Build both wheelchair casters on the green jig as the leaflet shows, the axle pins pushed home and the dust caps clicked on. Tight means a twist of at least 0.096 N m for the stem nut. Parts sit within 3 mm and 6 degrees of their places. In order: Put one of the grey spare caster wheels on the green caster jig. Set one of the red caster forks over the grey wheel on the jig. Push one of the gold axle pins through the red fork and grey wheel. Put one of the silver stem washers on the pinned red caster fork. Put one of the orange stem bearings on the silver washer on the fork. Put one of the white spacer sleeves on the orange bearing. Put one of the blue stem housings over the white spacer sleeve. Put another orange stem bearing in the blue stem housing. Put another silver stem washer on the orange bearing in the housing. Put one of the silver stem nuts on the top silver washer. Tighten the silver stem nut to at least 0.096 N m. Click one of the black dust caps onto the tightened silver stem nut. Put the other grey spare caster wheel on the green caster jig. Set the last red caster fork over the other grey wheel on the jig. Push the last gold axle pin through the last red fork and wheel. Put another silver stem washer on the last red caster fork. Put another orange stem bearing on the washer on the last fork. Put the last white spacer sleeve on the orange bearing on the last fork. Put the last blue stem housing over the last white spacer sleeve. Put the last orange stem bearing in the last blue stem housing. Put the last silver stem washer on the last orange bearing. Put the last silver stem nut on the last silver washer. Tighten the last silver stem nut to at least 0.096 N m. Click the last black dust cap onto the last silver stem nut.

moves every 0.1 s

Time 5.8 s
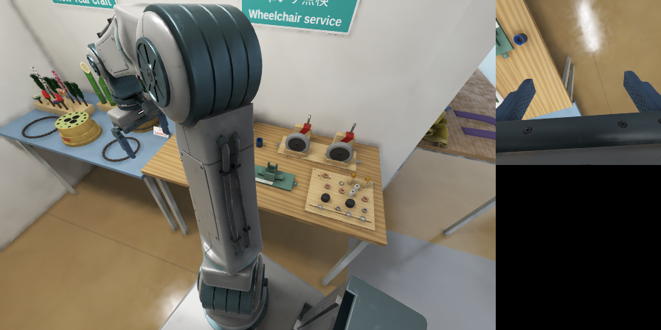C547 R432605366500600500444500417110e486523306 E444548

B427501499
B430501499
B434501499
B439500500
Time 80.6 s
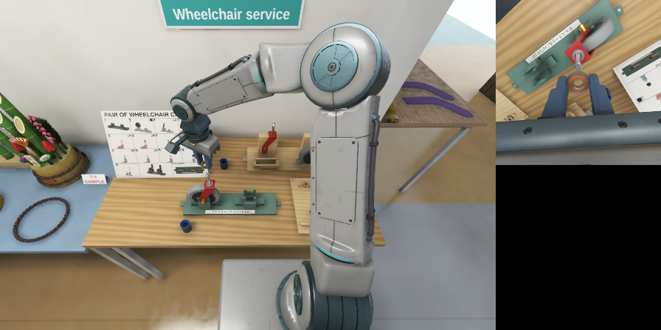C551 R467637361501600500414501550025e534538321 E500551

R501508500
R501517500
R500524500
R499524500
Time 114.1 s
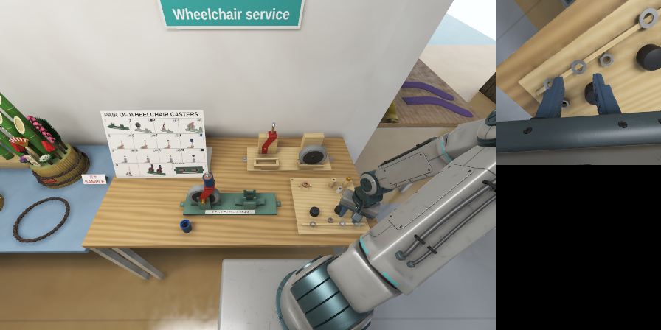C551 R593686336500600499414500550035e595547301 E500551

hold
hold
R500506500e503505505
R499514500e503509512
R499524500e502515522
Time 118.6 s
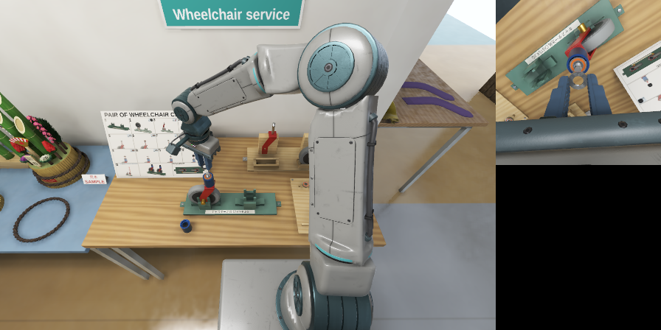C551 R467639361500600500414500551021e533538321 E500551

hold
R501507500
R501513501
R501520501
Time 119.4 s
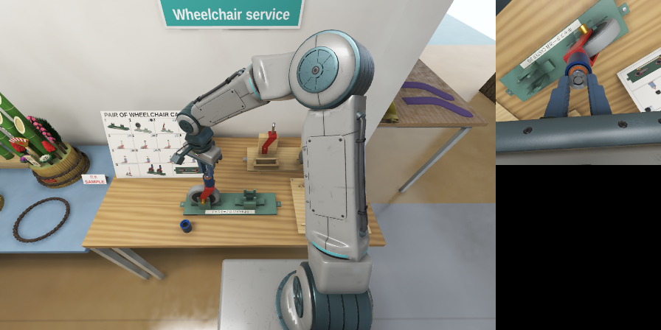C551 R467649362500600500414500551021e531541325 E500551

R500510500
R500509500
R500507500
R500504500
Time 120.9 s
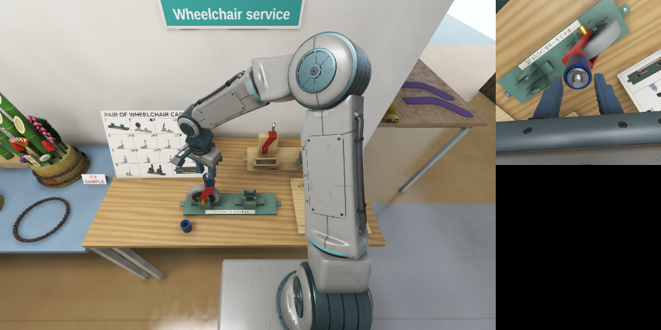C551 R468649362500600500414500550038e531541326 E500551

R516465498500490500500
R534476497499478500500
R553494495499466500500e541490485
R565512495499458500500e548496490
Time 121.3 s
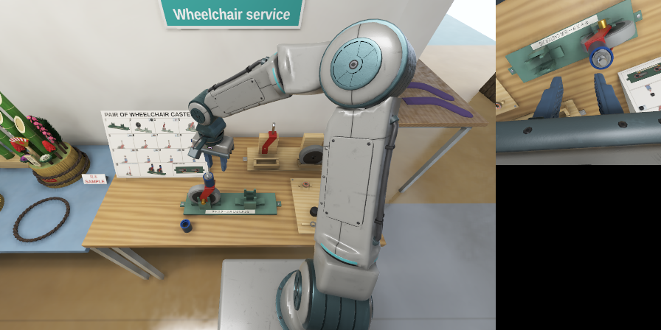C551 R480640360500600499403500524038e542536319 E500551

R568521494500455500500e550501492
R568526493500454500500e550506494
R568527494500454500497e552510493
R569526494500454500500e553513492
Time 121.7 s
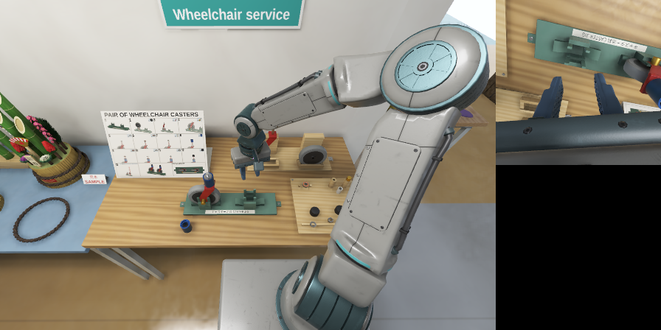C551 R507650357500600499407500462035e563538316 E500551

R569526494500454500500e555517490
R568525494500455500500e556520487
R568526494500455499500e555523484
R569525494500454499500e554526480
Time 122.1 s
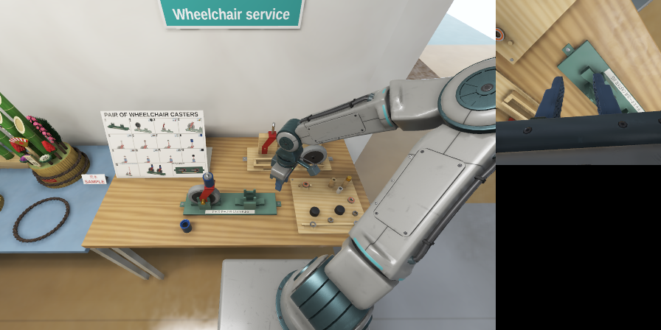C551 R535660355500600499448499415035e585545310 E500551

R569526493500454499500e553528476
R569526493500454500500
R568526494500454500500
R568526495500454500500
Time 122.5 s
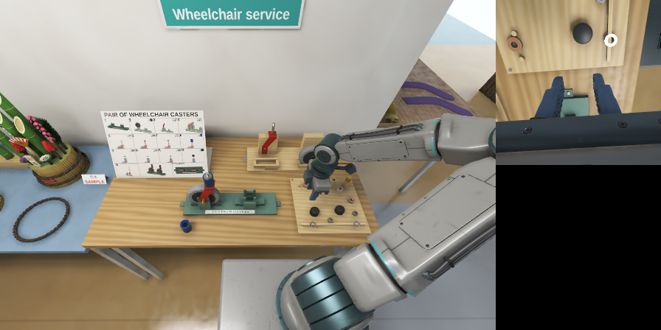C551 R562670352500600499509499400035e606557299 E500551

R568526494500454499500e538533466
R568525494501454500500e534534464
R568525494501455500500e529533465
R565524495501457500500e523530470
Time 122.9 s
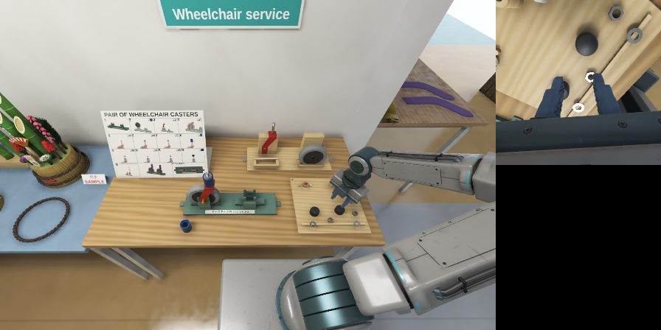C551 R589681349499600499566500425035e620571285 E500551

R559522495500460499500e519528474
R544516496500469499500
R528511497500480500500
R512505500500490500500
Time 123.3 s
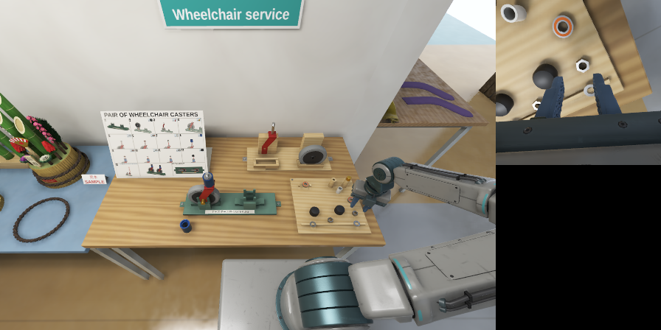C551 R608688347500600499592500461035e626580277 E500551

R504501500
hold
hold
hold
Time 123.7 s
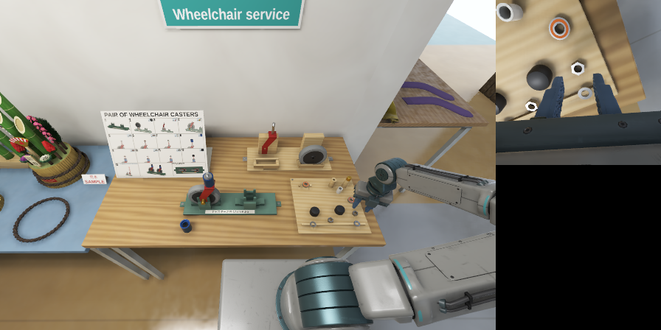C551 R609688347500600499593500464035e626581277 E500551

R500507501
R499514500500501500500
R499523500
R500527500e505518507
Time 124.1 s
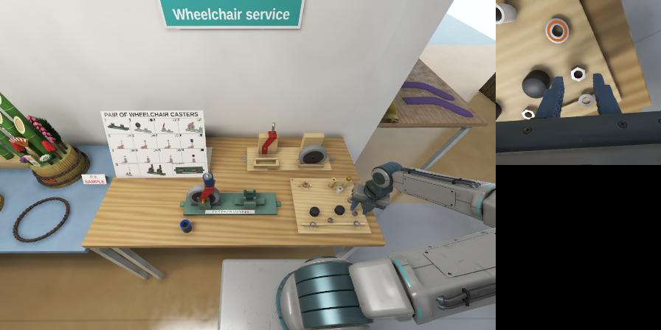C551 R609695347500600499593500463035e627583279 E500551

R500524500e505517505
R500515499e503511503
R500507500
hold
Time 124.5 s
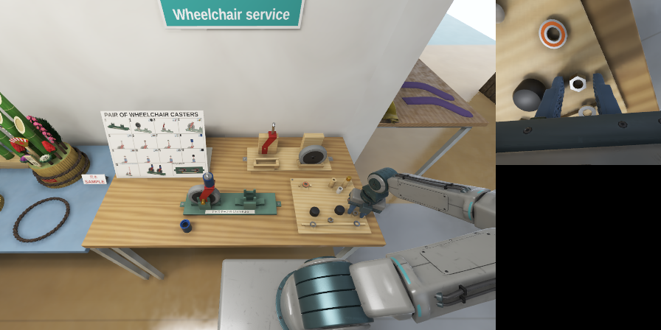C551 R609701347500600499593500463035e628588281 E500551

hold
R500499500501500500465
hold
hold
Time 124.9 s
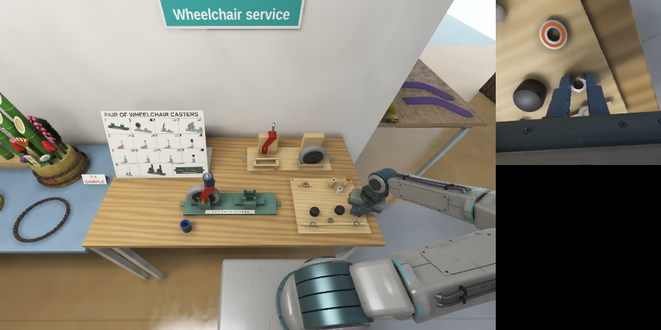C551 R609701347500600500593500463018e628588280 E500551

hold
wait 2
R499492500
R498482500
R493467500500498500500e493477494
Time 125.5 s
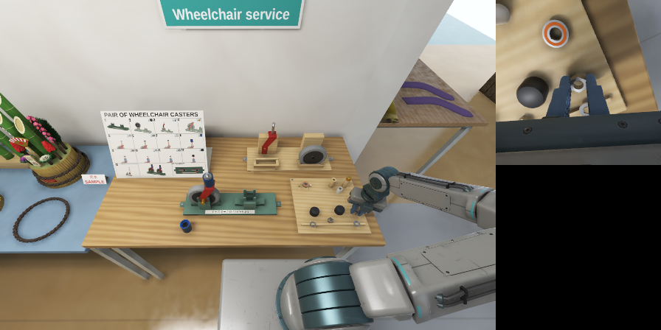C551 R609697347500600500593500463018e628586279 E500551

R484457501499495500500e491472493
R467455503499489500500e489472500
R451461504500484500500
R438469505500480500500
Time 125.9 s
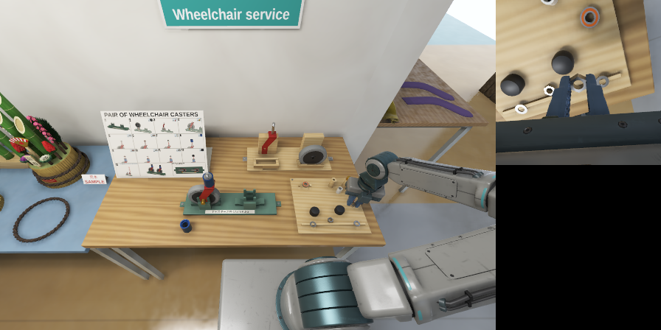C551 R597681348500600499597500476018e623575279 E500551

R433475506500479500500e485483528
R430478506499478501500e485488533
R431479506500478501500e484490535
R431479506500478501500e480491539
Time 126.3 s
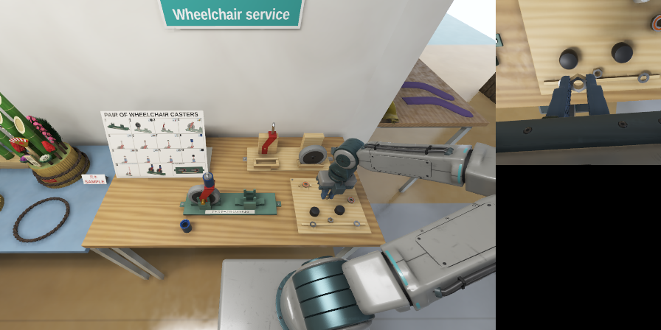C551 R570671351500600499600500506018e617568292 E500551

R431479506500478500500e478492541
R431479506500477500500e474494543
R431478506500477501500e471494543
R431478506500478501500e467496545
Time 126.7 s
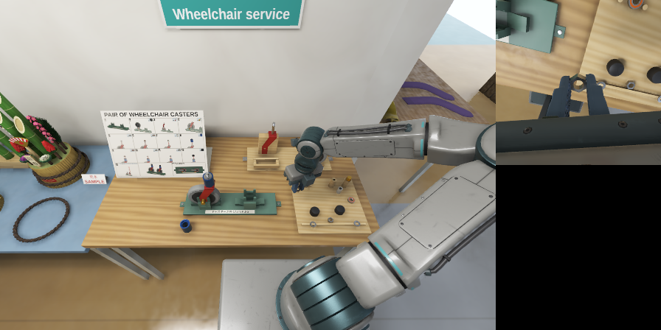C551 R542662353501600500593500537018e606565309 E500551

R431478507500478500500e463497545
R431479506500478500500e459499544
R431478506500478501500e456500541
R431478506500478501500e453501539
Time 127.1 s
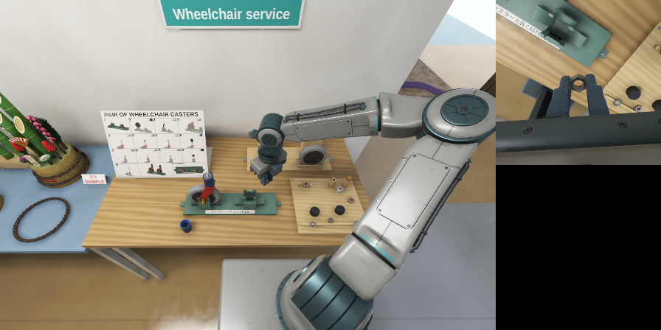C551 R514653356501600500577500563018e590564327 E500551

R431479506500478501500e450503537
R431479506500478500500e447504534
R432478506500478500500e445505530
R435479506500479500500e446506525
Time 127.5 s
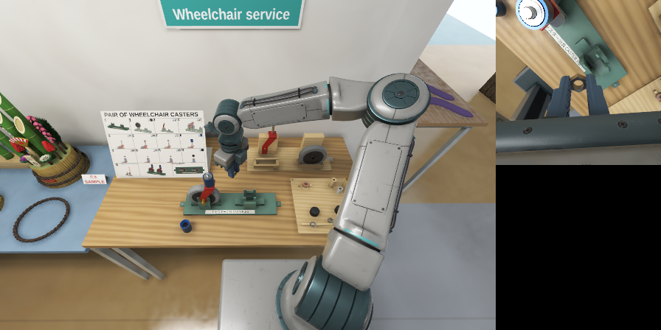C551 R486645359501600499554500584018e569565341 E500551

R441482505501481501500e450506520
R456487504501486501500
R472491502500491500500
R488495502500496500500
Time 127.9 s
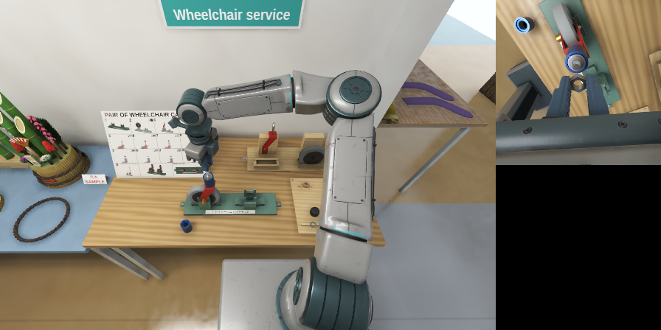C551 R468639361501600500535500594018e553567347 E500551

R496498501
hold
hold
hold
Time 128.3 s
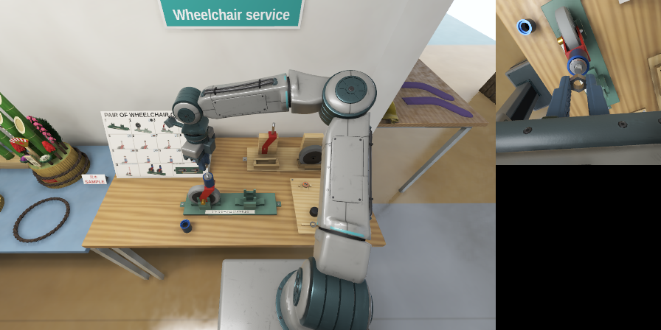C551 R466639361501600500534500594018e551567347 E500551

R501506499
R502511499
R502518499
R502520500
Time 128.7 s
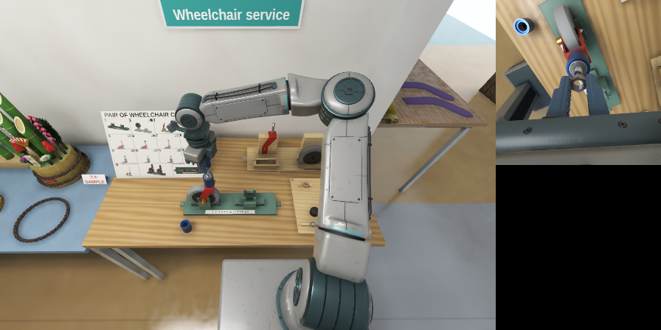C551 R467644361501600500534500594018e552569348 E500551

R501518500
R500513500
R500509500
R500507499
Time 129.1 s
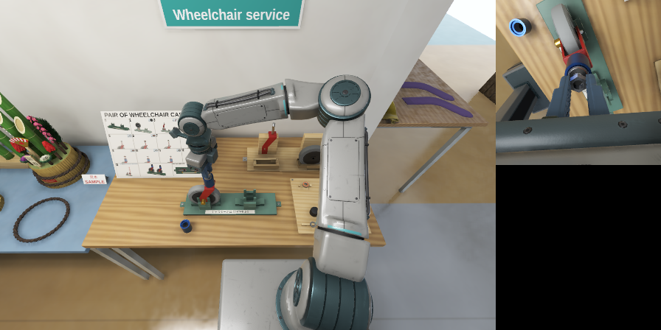C551 R467649361501600500534500594018e551571349 E500551

R500505500
hold
hold
R501501500500512500500e500500499
R501501500500527500500
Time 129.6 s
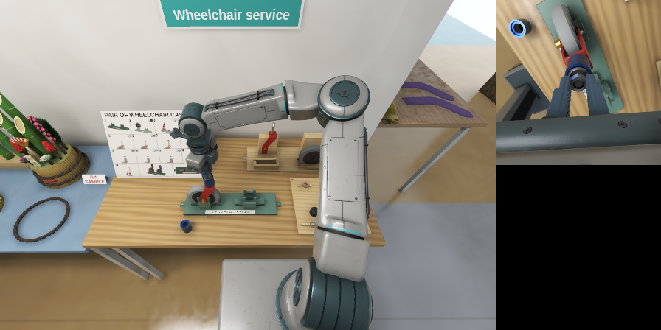C551 R467650361500600500539500592018e551571349 E500551

R500502500500543500500
R500502500500554500500e492481491
R500502500500560500500
R500502501500561499500
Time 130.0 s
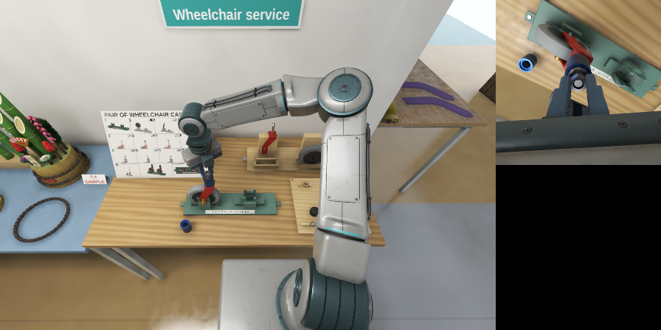C551 R467650361500600500588500547018e549564346 E500551

R501502501500561499500e489480487
R501502501500561500500
R501502501500561500500
R501502501500562499500e485479485
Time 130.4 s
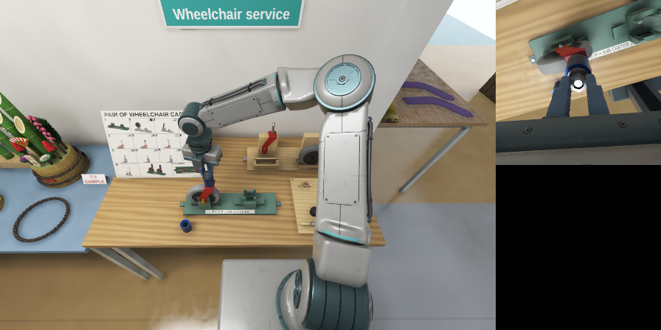C551 R467649361500600499594500466018e544556340 E500551

R501502501500562499500
R501501501500561499500
R501501501500561499500e484483484
R501501501500561499500
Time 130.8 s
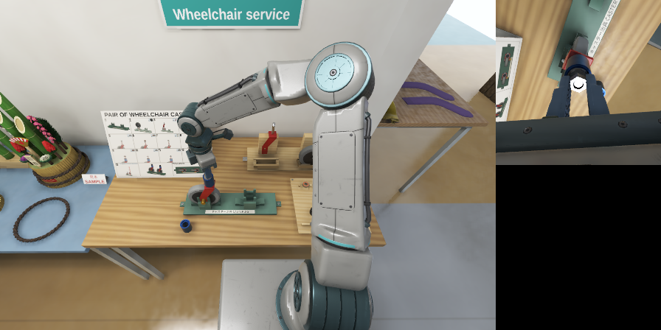C551 R467649361500600500536500407018e539548334 E500551

R502501501500561499500
R502501500500561499500e483486484
R502501500500561499500
R502501500500561499500
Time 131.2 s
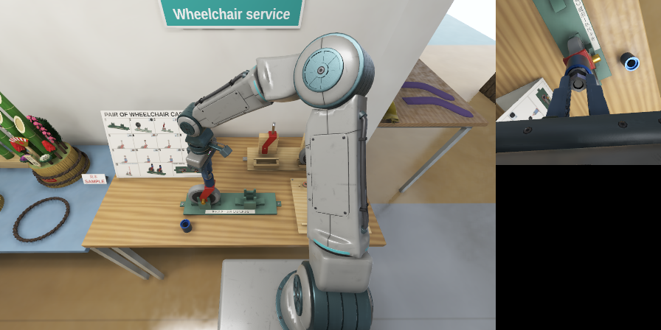C551 R467649361500600500455500411018e532542327 E500551

R502501500500561499500
R502501500500561499500e484491487
R502501500500561499500
R502501500500561499500
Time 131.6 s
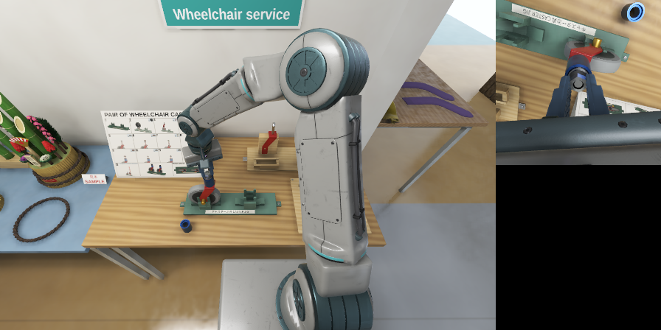C551 R467650361500600500403500475018e526539322 E500551

R502501500500560499500
R502501500500560499500
R501501500500561499500
R501501500500561499500e487497490
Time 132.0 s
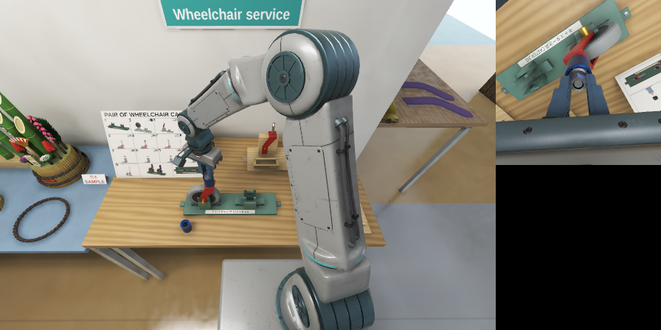C551 R467650361500600500417500555018e519536316 E500551

R501501500500561499500
R501501500500561500500
R501501500500561500500
R501501500500559500500
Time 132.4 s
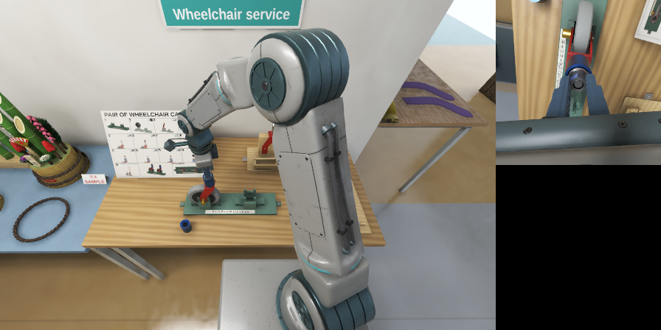C551 R467650361500600500486500599018e514535312 E500551

R501501500500550499500
R501501500500538499500
R501501500500521500500
R501501500500508500500
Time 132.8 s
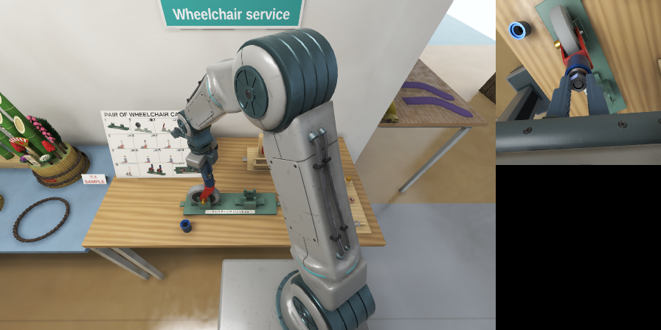C551 R467650361500600500540500592018e511534309 E500551

hold
hold
R501501500500499499511
hold
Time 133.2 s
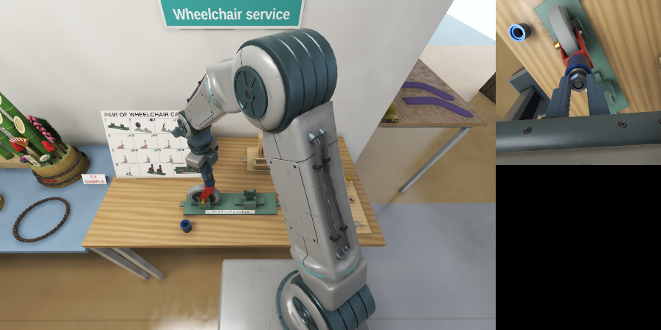C551 R468650361500600499541500591029e510534309 E500551

hold
hold
R500499500500498501500
R500500500500487501500
